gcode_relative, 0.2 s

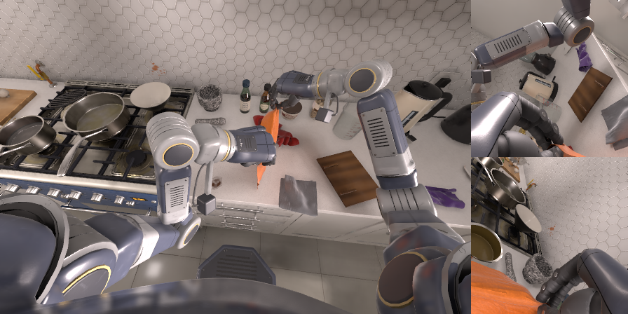R 544 -78 719, 30 20 -93, 38 87 31, 0, tips 15 41 123, 23 53 125, 6 52 124, -10 43 56, -22 42 51. L 341 -34 718, 38 -19 -91, -15 95 -27, 0, tips 17 -41 123, 24 -54 125, 8 -48 125, -10 -43 56, -22 -42 51. Base. Head 6 57. Camera 103 6 1096, 54 5 -84, 10 -100 0

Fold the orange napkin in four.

T1 G91 G1 X1.2 Y2.4 Z10.0 A1.0 B-2.1 C5.6 S0.0
T2 G91 G1 X-4.8 Y-15.8 Z10.7 A0.1 B0.0 C-2.5 S0.0
